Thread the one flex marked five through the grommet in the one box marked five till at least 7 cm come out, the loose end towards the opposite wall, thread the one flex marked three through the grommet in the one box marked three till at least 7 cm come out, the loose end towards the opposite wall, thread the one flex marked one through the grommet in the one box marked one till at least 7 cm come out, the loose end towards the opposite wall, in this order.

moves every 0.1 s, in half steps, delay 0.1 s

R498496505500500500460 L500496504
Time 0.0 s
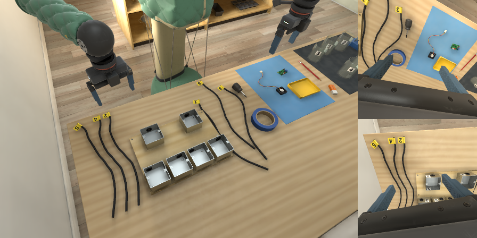C555 R452633369500600500581500559110e363582460 L605620423500600500581500559110e673580529

R498500496500490500460
R499506485500476500460
R498512471501464502460 L501498502
R496514463502456504460e534666441
R496520459502452504470
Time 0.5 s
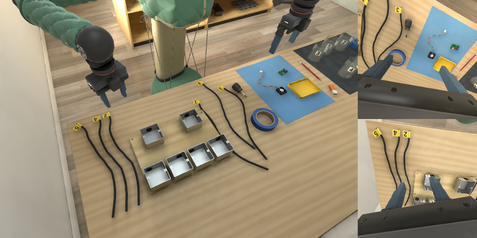C555 R452635363499600501568500574045e365591456 L605620423500600500581500559110e673580529

R500520453501444502500
R500522445500434504500
R499522444500430504500
R500522441500428504500 L500496504
R499522439498430505500e551532459
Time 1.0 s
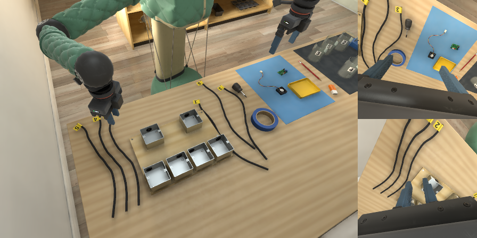C555 R451642349497600502518499598026e377621444 L605620423500600500581500559110e673580529

R499524439497430506500e547518461
R497520440496430505500
R497522440497430504500 L500496504
R498524437497428504500
R499522439496432505500
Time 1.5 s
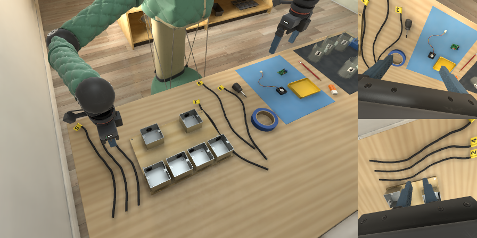C555 R451649331493600497454499589026e387627436 L605619423500600500581500559110e673580529

R499520439495432503500
R499520439495430503500
R499522439495430503500
R498522437494430501500
R498524437494428501500
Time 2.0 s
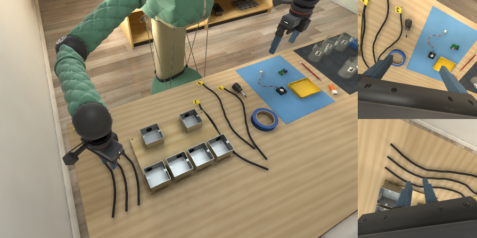C555 R451656314495599491410500543026e396630430 L605620423500600500581500559110e673580529

R497530440494432501500
R500550450494442501500
R499570464496456500500
R499568480496474500500
R499554494497490499500
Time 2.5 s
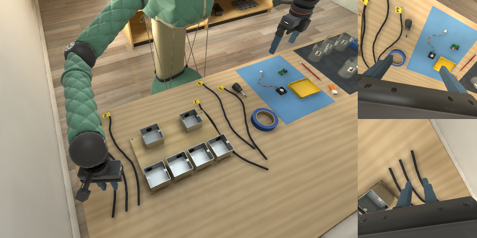C555 R451671300501599487400500492026e404634426 L605620423500600500581500559110e673580529

R498528501
hold
hold
L501498502
hold
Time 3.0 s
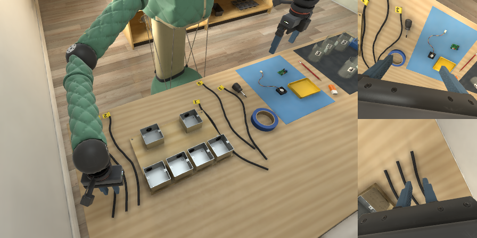C555 R450677300502599486400500490026e405636426 L605619423500600500581500559110e673580529

hold
R500494504
R501492506
hold
R500494504
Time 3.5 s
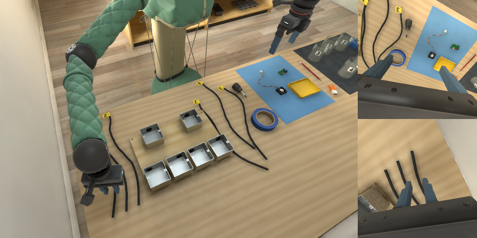C555 R451676300502599486400500490026e404636426 L605620423500600500581500559110e673580529

hold
hold
R501508493
R502522483498498501500
R503532480
R500534484
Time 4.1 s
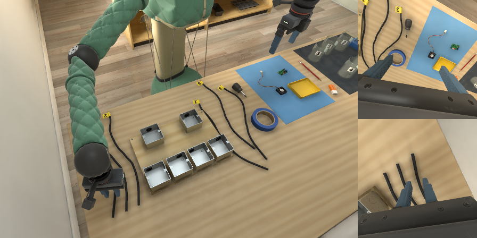C555 R451680297502599485401500489026e407637425 L605620423500600500581500559110e673580529

R501528493
R502520499
R499506503
hold
hold
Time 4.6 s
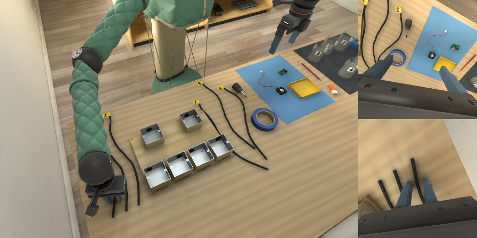C555 R451686295501599485401500489026e410640424 L605620423500600500581500559110e673580529

hold
R499496503500500500474
hold
R500496504
hold
hold
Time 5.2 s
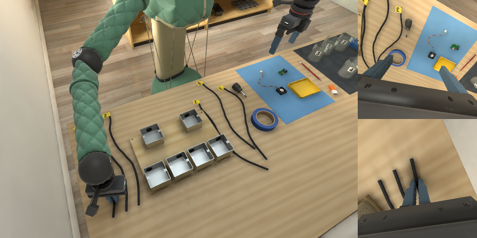C555 R451687295501599485401500489007e410640424 L605620423500600500581500559110e673580529

hold
R500474504
R500448509
R498420517
R498402526500498500500
R498392535500496500500
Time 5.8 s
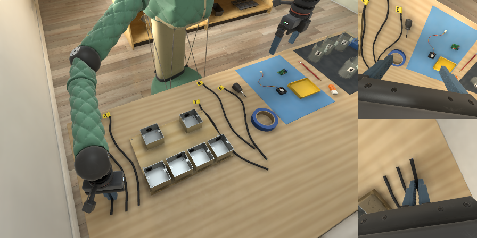C555 R451678297501599485401500489007e408637425 L605620423500600500581500559110e673580529

R499392541500496500500
R499394544500496500500e485468501
R499396544502494499500
R498394547502494499500
R500396547
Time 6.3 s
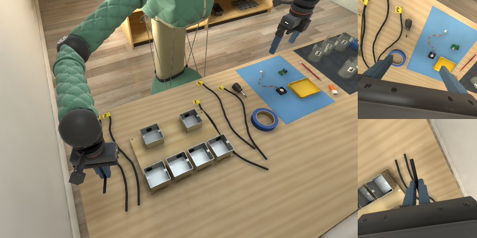C555 R450650307502599485401499485007e399627428 L605620423500600500581500559110e673580529

R499394548500496500500
R503396548500494500500
R510400552500494500500e496466497
R519406556502494499500e496460497
R527408563502492499500e496458497
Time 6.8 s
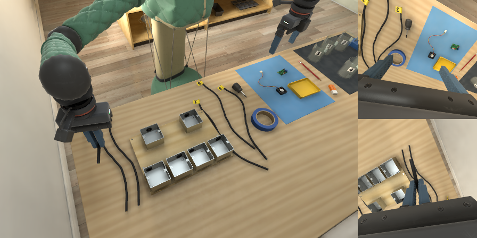C555 R451624319502599485402499480007e393618430 L605620423500600500581500559110e673580529

R539418568500492500500e501474497
R548426572500492500500e504480495
R559438573502492499500e508480494
R567452573502492499500e516486487
R574464574502492499500e516486487
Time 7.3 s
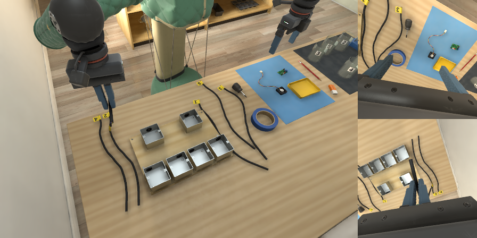C555 R462603337504599485404499473007e389608432 L605620423500600500581500559110e673580529

R581474575502492499500e521494484
R584480573500494500500e525500482
R586490572500494500500e525492480
R587492574502492499500e530494479
R586490572502492499500e531494477
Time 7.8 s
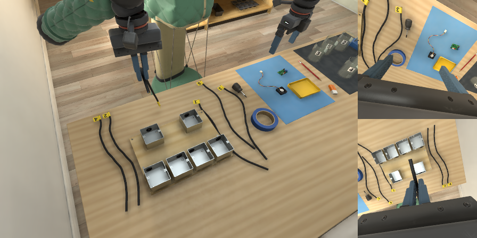C555 R483598356504599485406499467007e392605430 L605620423500600500581500559110e673580529

R588492571502492499500e534490475
R587492574502492499500e539494472
R587492574502492499500e540484474 Le492506489
R585496570500494500500e545480474
R586500567499494498500e543482475
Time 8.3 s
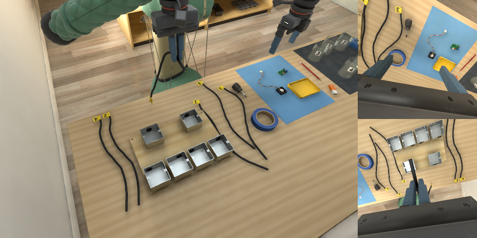C555 R506597374505599486408499460007e400601425 L605620423500600500581500559110e673580529

R588516562501492497500e549488474
R584532555502492499500e551500473
R575558539500494500500
R565574520500496500500
R549592503
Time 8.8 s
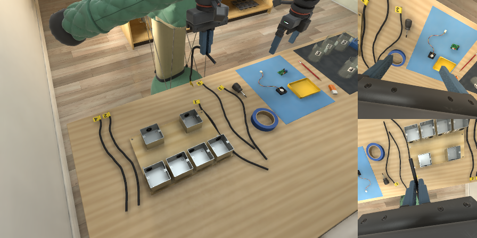C555 R528604389506599486411499455007e410599419 L605619423500600500581500559110e673580529

R535598488500498500500
R521598480
R515600474e502534499
R513600470499500498500 L500496504
R513602470
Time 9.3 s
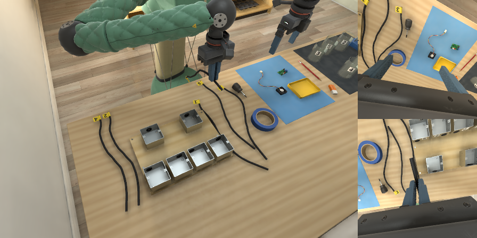C555 R537631385506599487411499454007e413608417 L605620423500600500581500559110e673580529

R514598472
R513602470
R513602470
R512598471
R507590471
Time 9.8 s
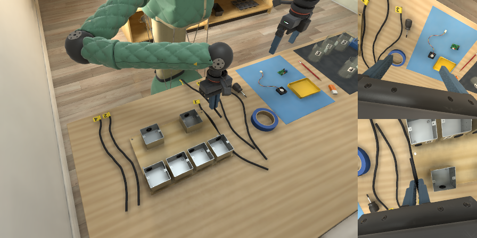C555 R541660376507599487412500453007e415618417 L605620423500600500581500559110e673580529

R502578474
R490554478
R482530483
R486508491
R496500500
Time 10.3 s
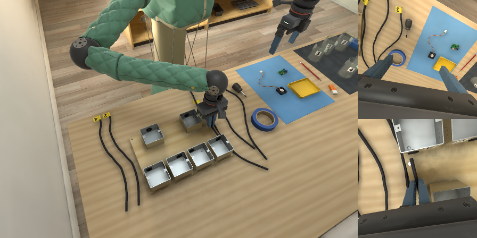C555 R539678369507599486411500454007e416624418 L605620423500600500581500559110e673580529

hold
hold
hold
R499496503
hold
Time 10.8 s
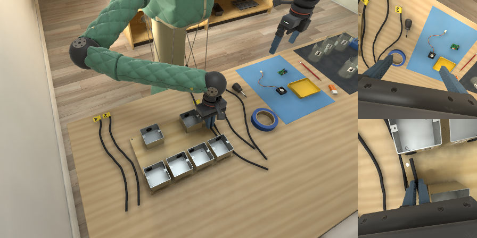C555 R539679369507599486411500453007e415624418 L605620423500600500581500559110e673580529

hold
hold
hold
hold
R500496500
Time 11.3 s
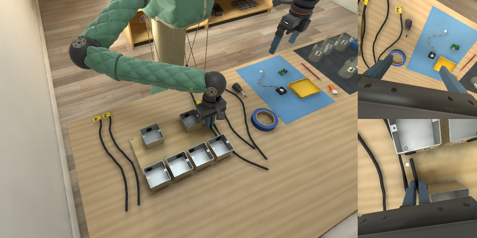C555 R539679369507599486411500454007e415624418 L605620423500600500581500559110e673580529

R503498496
R503498494
R504496491
R504494491
R505496493
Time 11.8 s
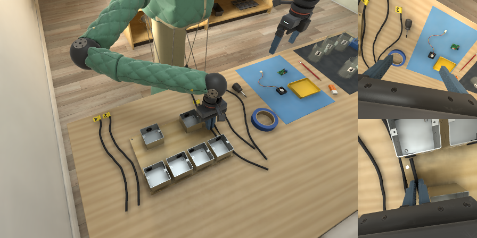C555 R539679367507599486411500454007e416624418 L605620423500600500581500559110e673580529

R505496493
R507496492
R505496493
R505496493
R505494493
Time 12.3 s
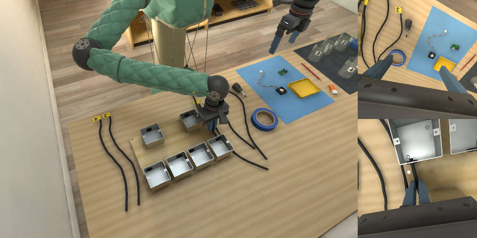C555 R541679364507599486411500453007e418625417 L605620423500600500581500559110e673580529

R505494493
R507496492
R507496492
R507496492
R505496493
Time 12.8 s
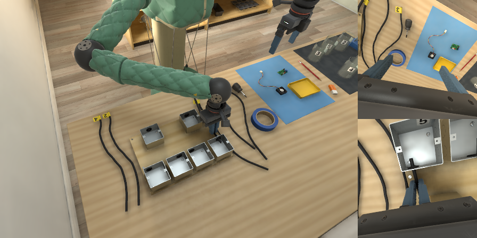C555 R542679361507599486411500454007e421625416 L605620423500600500581500559110e673580529

R505496493
R505496493
R505496493
R505496493
R505496493
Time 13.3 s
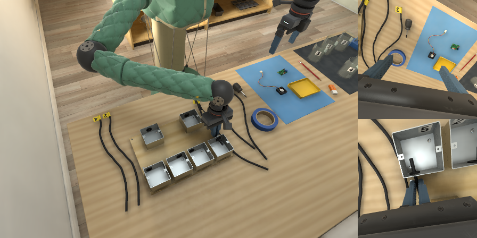C555 R544679359507599486411500454007e423625415 L605620423500600500581500559110e673580529

hold
hold
hold
R501496502500500500519
hold
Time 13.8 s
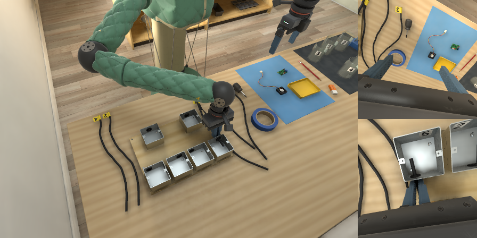C555 R544679357507599486411500453007e424625415 L605620423500600500581500559110e673580529

hold
hold
hold
hold
hold
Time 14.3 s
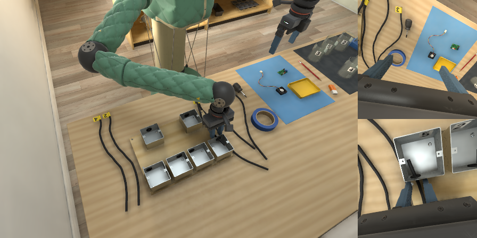C555 R544679357507599486411500453026e424625415 L605620423500600500581500559110e673580529

R494500514
R488504529503502501500
R483508541
R480510547504504503500
R480510543
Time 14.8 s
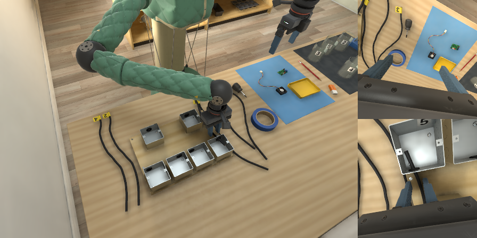C555 R542681362507599488411500454026e421626416 L605620423500600500581500559110e673580529

R486506533503502501500
R493502517
R499498507
hold
hold
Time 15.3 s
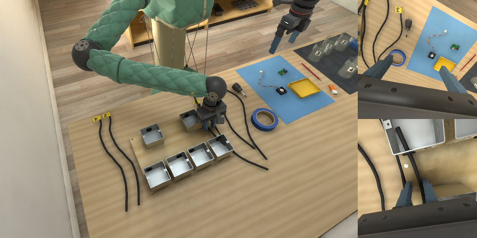C555 R539683369506599489410500456026e417626418 L605620423500600500581500559110e673580529

R499496503500500500474
hold
hold
hold
hold
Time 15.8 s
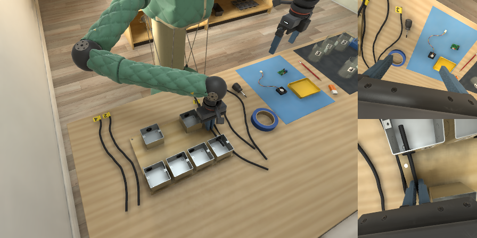C555 R539683369506599489410500456007e417626418 L605620423500600500581500559110e673580529

hold
hold
hold
hold
hold
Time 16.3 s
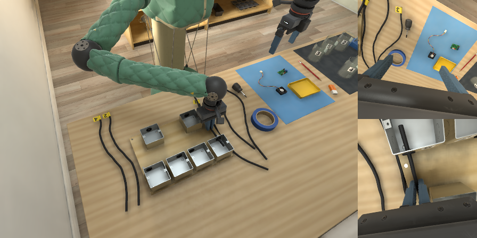C555 R539683369506599489410500456007e417626418 L605620423500600500581500559110e673580529

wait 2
R503494501501502502500
R506492499504504503500
R508492498508506502500
R507490496509508504500
R507490496507506505500
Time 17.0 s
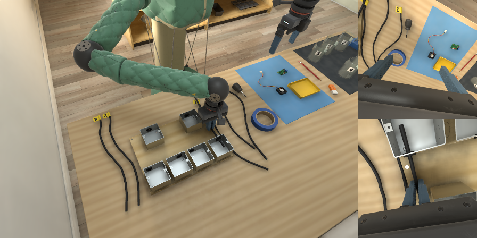C555 R540682368504600493409500458007e419626417 L605620423500600500581500559110e673580529

R508490498506506503500
R506490499508506502500
R505490497508508502500
R506492494509508504500
R507492496509506504500
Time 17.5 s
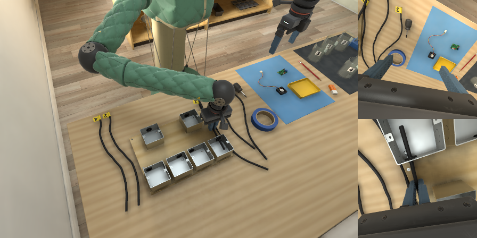C555 R542681367500600500407500465007e424627415 L605620423500600500581500559110e673580529

R507492496509506504500
R506492494508508502500
R505492493508508502500
R506492490508508502500
R507492487508508502500
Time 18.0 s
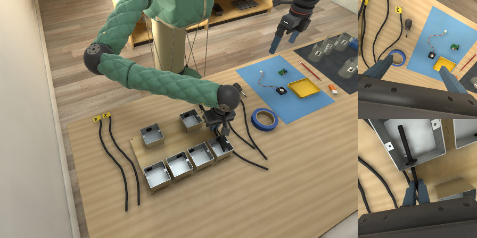C555 R543680366497600509404500471007e429627413 L605620423500600500581500559110e673580529

R507490487508508502500e536502490
R508492485e528498492
R505496484488498495500
R501502481473492492500
R501502481465490489500
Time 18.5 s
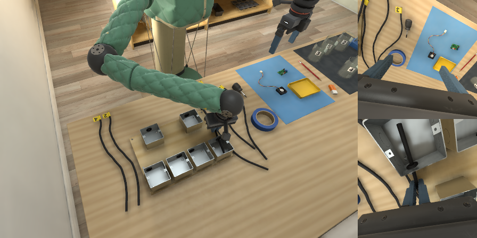C555 R544680365496599514403500474007e432627412 L605620423500600500581500559110e672580529

R503502480464488488500
R504500478464488488500
R506500477467490488500
R506496474476494490500
R509492470485496492500
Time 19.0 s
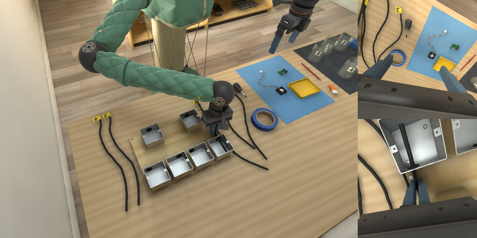C555 R543683363504599487406499465007e423627415 L605619423500600500581500559110e672580529

R501498502501500502500
hold
hold
L498492510
hold
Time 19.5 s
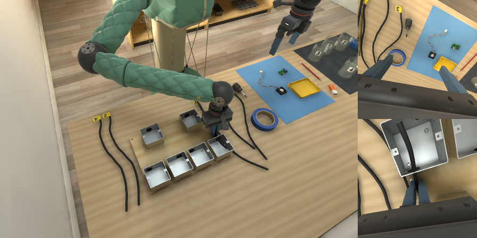C555 R544683362505599486407499464007e423627415 L605620422500600500581500559110e673580529

L500496504
hold
hold
hold
hold
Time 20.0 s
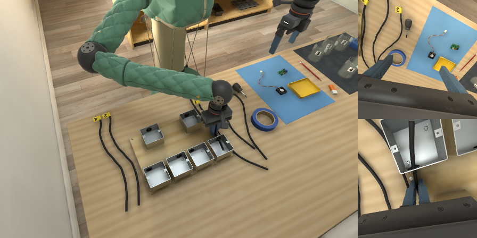C555 R543683362505599486407499464007e422627416 L605620423500600500581500559110e673580529

hold
hold
hold
hold
R499496503503500501500
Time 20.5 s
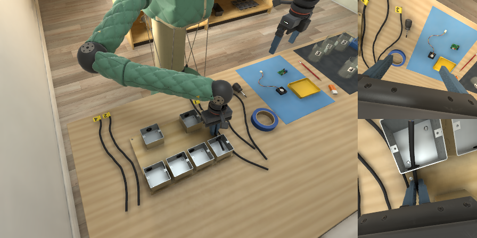C555 R543683362505599486407499464007e422627416 L605620423500600500581500559110e673580529

R499492503511502503500
R497486504517502507500
R499486503521500509500
R499486503523500508500
R499486503523500508500
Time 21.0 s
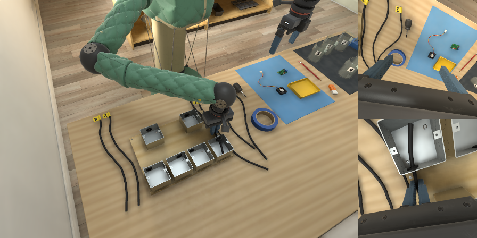C555 R543681363501600497407499464007e426627414 L605620423500600500581500559110e673580529

R501486502523500508500
R502488499521500509500
R501490497520500507500
R502492499520500507500
R500492500514500506500
